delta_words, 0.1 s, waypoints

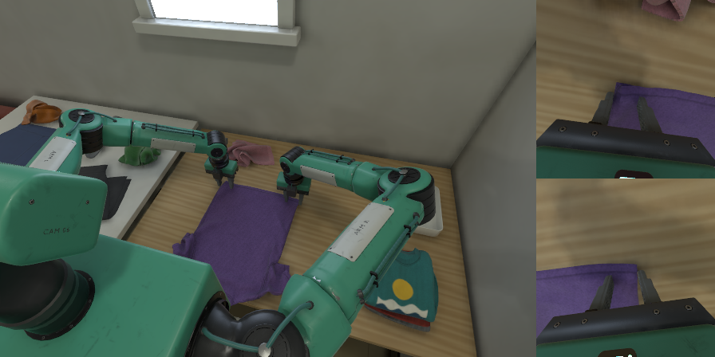R 49 847 596, 0 100 0, 96 0 -28, 41. L -210 846 680, -1 100 -1, 96 1 -29, 40. Base. Camera 871, -4 77 64, 100 5 0

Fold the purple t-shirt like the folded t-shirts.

R down 3 L left 1 down 3 tipaway 0 B500500500
